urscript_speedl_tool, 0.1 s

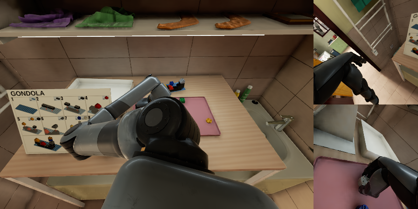R -76 569 489, 0 100 0, -84 0 54, 27, tips 17 23 124, 25 67 125, 6 66 125, -13 40 67. L -506 246 -32, 0 100 0, 96 0 -27, 96, tips 17 13 122, 29 -106 123, 6 -107 125, -18 -107 121. Base. Head -75 45. Camera 594, 0 70 71, 100 0 0

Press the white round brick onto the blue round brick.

speedl(in_tool([-0.126, 0.006, -0.089, 0.01, 0.00, 0.25]), a=5) # right
rq_move(230) # right
set_thumb([0.009, 0.103, -0.031]) # right
set_index([-0.011, -0.043, -0.017]) # right
set_middle([0.000, -0.049, -0.023]) # right
set_ring([0.000, 0.000, -0.020]) # right
speedl(in_tool([0.000, 0.000, 0.000, 0.00, 0.00, 0.00]), a=5) # left
rq_move(0) # left
set_thumb([0.000, 0.000, 0.000]) # left
set_index([0.000, 0.000, 0.000]) # left
set_middle([0.000, 0.000, 0.000]) # left
set_ring([0.000, 0.000, 0.000]) # left
set_base([0.000, 0.000, 0.00])
set_head([0.00, 0.00])
